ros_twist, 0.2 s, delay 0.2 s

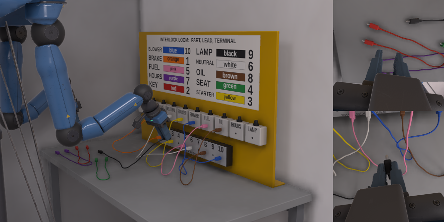R 543 -238 159, 52 9 -85, 15 -99 -1, 13. L 375 290 135, 25 -4 -97, -17 -98 0, 24. Base. Camera -450 -1723 596, 55 82 -18, 83 -56 -2

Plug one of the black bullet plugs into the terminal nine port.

right_twist: {linear: {x: 0.193, y: -0.119, z: -0.114}, angular: {x: -0.02, y: 0.01, z: -0.15}}
right_gripper: {position: 0.000}
left_twist: {linear: {x: 0.000, y: 0.000, z: 0.000}, angular: {x: 0.00, y: 0.00, z: 0.00}}
left_gripper: {position: 0.024}
cmd_vel: {linear: {x: 0.000, y: 0.000}, angular: {z: 0.00}}
